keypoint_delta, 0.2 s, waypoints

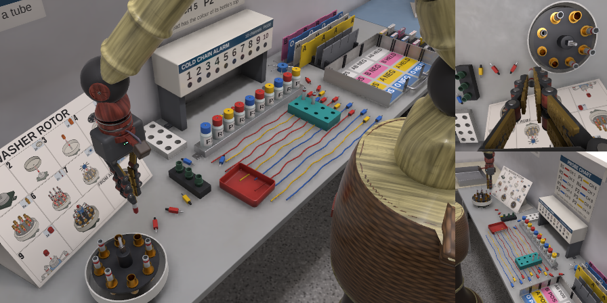R -209 667 646, 1 100 1, -68 2 -73, 9. Base. Camera 871, 0 65 76, 100 0 0

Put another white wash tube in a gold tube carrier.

R472506471491501491502500503 B500500500
